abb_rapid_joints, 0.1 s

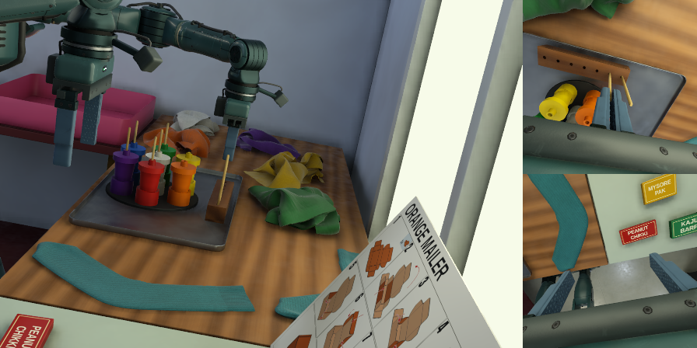R joints 93 79 -76 112 -83 105 -145, 378 -381 1033, 0 0 -100, 0 -100 0, 110. L joints 86 25 -87 71 86 -92 47, 558 142 924, -2 2 -100, 1 -100 -2, 4. Torso joints 376. Base. Camera 610 -1281 1292, 2 96 -27, 98 3 18
T_ROB_R: MoveAbsJ [93.0,78.7,-76.3,112.5,-82.9,105.1,-145.2], vmax, fine, tool0;
T_ROB_R: g_MoveTo 110.0;
T_ROB_L: MoveAbsJ [86.3,24.6,-87.3,70.7,86.3,-91.7,46.8], vmax, fine, tool0;
T_ROB_L: g_MoveTo 3.5;
Set_torso [376.3];
Set_base [0.0,0.0,0.0];

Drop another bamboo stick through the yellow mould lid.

T_ROB_L: MoveAbsJ [88.1,24.5,-86.2,70.8,87.2,-94.0,46.9], vmax, fine, tool0;
T_ROB_L: g_MoveTo 0.0;
Set_base [0.2,0.0,0.0];
